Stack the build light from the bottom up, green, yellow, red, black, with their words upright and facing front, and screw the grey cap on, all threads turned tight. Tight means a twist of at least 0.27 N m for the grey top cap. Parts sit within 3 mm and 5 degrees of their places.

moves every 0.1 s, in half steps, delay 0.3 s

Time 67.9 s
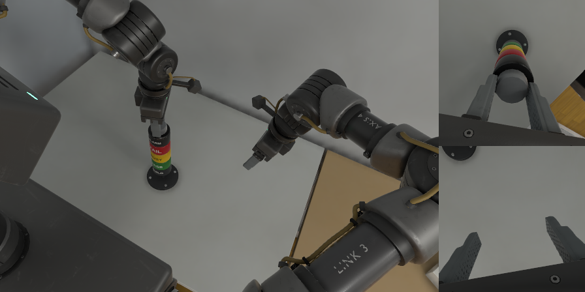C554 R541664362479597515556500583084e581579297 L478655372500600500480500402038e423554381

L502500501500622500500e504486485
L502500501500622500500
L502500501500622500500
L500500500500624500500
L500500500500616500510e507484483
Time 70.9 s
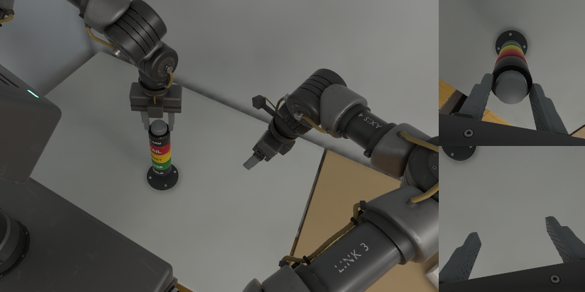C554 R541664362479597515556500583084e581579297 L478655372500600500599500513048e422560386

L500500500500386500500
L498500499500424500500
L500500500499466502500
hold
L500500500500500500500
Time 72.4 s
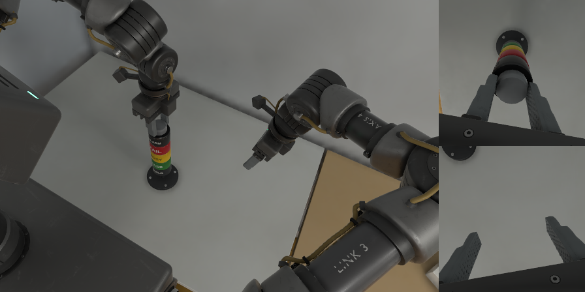C554 R541665362479597515556500583084e581580297 L478655372500600500568500573038e422563388

L500498500500620500500
L500498500500622500500e501484488
L500498500500622500500
L500498500500622500500
L500498500500620500500e502484486
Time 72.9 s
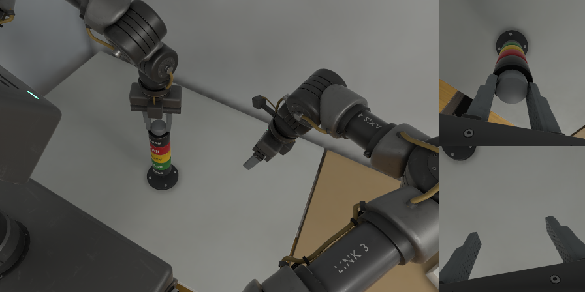C554 R541664362479597515556500583084e581579297 L478655372500600500599500490038e422560386

L500498500500620500500
L500498500500622500500
L500498500500616500500e501484488
L500498500500592500500
L500498500500566500500
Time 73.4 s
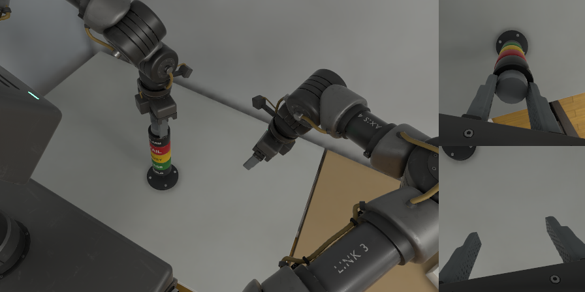C554 R541664362479597515556500583084e581579297 L478655372500600500533500405038e422556383

L500498500500556500500
L500498500500558500500
L500498500500562500500
L499498502500560500500e501488490
L499498502500548500500
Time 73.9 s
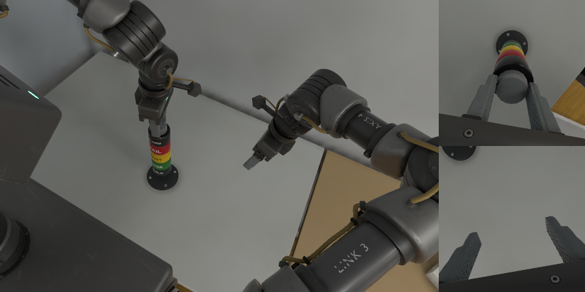C554 R541665362479597515556500583084e581579297 L478655372500600500475500403038e423554381

L499498502500534500500
L500500500500498500500
hold
hold
hold
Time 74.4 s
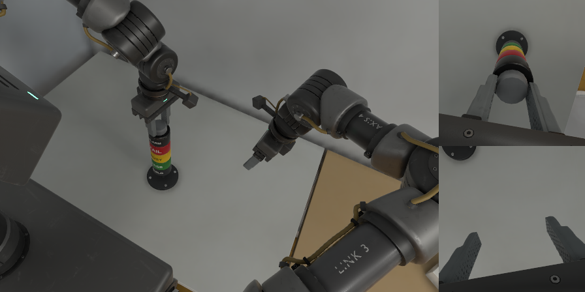C554 R541664362479597515556500583084e581579297 L478655372500600500441500419038e423553380

hold
L500500500500512500500
L500500500500528500500
L500500500500538500500
L500500500500538500500
L500500500500526500500
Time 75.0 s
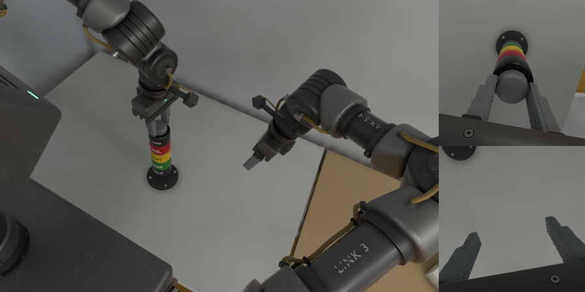C554 R541664362479597515556500583084e581579297 L478655372500600500441500419038e423553380

hold
hold
hold
L500500500500504500530
hold
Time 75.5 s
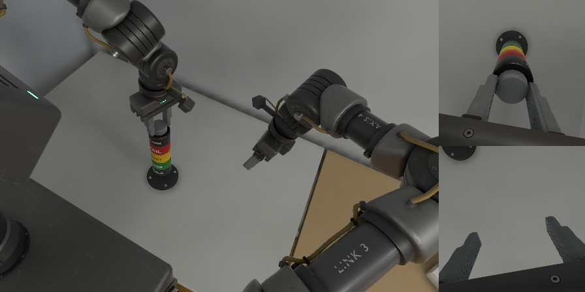C554 R541664362479597515556500583084e581579297 L478655371500600500427500432038e423552380

hold
hold
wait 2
L500488500
L500470500
L495444503
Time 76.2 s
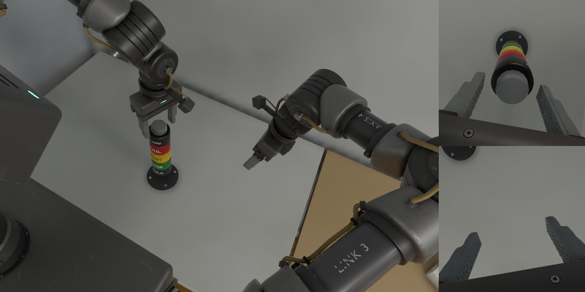C554 R541664362479597515556500583084e581579297 L478655372500600500426500433068e423552380

L483418508500494500500e456452471
L463412519500484500500
L436424534500470500500
L428450540500466500500
L438468536500472500500
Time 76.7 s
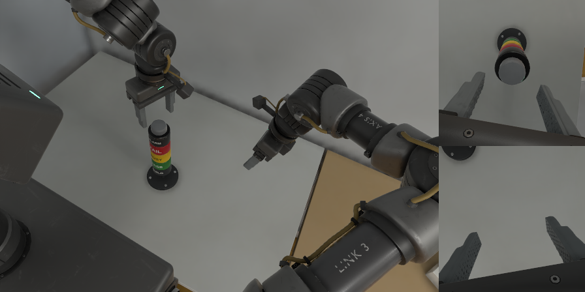C554 R542665362478596515556500583084e581579297 L475640373500600500429500430068e415544375

L460482522499482502500
hold
hold
L502500499
hold
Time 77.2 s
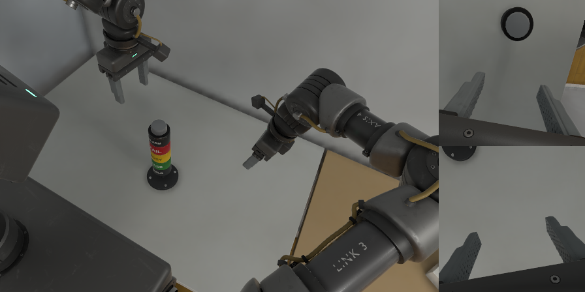C554 R541664362479597515556500583084e581579297 L462632380500600500444500417068e401541375

hold
hold
hold
hold
hold
